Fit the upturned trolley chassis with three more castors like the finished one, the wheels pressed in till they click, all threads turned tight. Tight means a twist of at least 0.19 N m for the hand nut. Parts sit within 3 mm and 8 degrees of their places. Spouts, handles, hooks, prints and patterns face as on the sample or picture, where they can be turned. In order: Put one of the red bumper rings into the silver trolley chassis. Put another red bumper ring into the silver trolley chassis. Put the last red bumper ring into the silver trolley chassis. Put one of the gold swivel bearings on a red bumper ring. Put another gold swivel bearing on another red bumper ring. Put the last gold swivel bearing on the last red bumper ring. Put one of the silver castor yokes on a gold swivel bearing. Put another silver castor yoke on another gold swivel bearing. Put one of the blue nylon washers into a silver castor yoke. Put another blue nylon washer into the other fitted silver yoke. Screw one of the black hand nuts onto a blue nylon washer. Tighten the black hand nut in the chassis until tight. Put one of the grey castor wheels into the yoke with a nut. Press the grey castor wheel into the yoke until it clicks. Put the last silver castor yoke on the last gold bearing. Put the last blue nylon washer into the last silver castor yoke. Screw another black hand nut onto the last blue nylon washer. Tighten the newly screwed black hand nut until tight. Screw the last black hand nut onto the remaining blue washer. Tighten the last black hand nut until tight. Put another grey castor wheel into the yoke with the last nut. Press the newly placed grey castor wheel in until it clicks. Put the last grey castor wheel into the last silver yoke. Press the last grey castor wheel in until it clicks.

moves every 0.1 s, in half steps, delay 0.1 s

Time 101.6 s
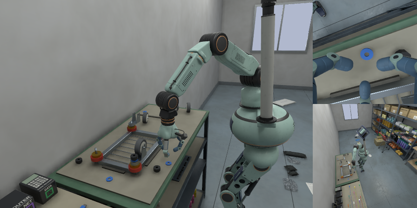C520 R508635456500600500404500473040t500472632i524514632m476514633e564522499

hold
hold
hold
hold
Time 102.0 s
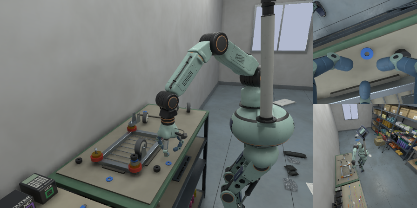C520 R508635457500600500404500473040t500472632i524514632m476514633e564522499

hold
hold
R499520499
R497540497
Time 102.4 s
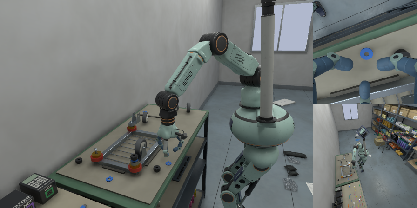C520 R508635457500600500404500473040t500472632i524514632m476514633e564522499

R496554498
R496556498
R499544499
R500530500
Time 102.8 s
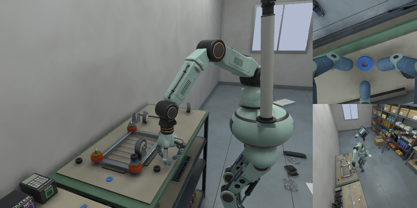C520 R507647456501600500404501473040t500472632i524514632m476514633e561529496

R500516500
R500510500
hold
R501502499
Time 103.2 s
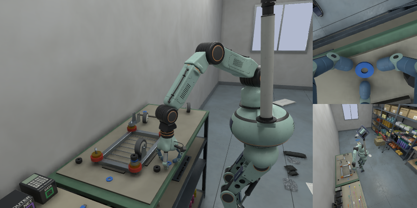C520 R507650456500600500404500473040t500472632i524514632m476514632e560532496

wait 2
Rt500506500i495497500m505497500
Rt500512500i490494500m510494500
Rt500512500i490494500m510494500
Rt500503500i496498500m504498500
